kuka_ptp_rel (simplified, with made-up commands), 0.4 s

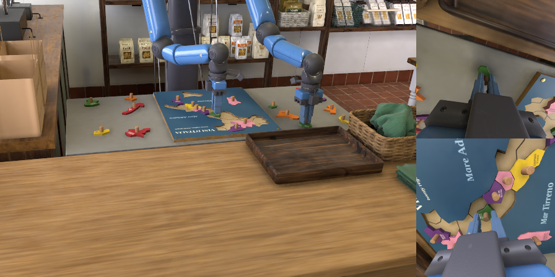R joints -25 9 96 0 -105 123, 453 -40 25, 0 0 -100, -99 14 0, 25. L joints 4 34 57 0 -91 -4, 630 260 14, 0 0 -100, 0 -100 0, 12. Torso joints 751. Base. Camera 2019 -691 719, -84 33 -44, 35 94 4

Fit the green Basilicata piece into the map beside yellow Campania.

R: PTP_REL {A1 3.78, A2 -0.16, A3 3.54, A4 0.06, A5 -3.39, A6 -3.76}
R: GRIP(37.4)
L: PTP_REL {A1 -1.93, A2 -2.95, A3 10.85, A4 -0.04, A5 -7.93, A6 1.89}
L: GRIP(0.4)
